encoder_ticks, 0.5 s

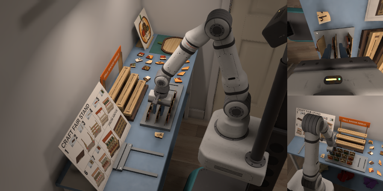R joints -7 15 137 -1 24 -89, 423 42 859, 8 0 -100, 99 13 8, 26. Torso joints 440. Camera 1 1181 2010, 31 -69 -65, -92 -40 -1
1969,2213,3604,2032,2323,1031,26,440

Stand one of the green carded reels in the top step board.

1968,2212,3605,2029,2321,1034,0,440
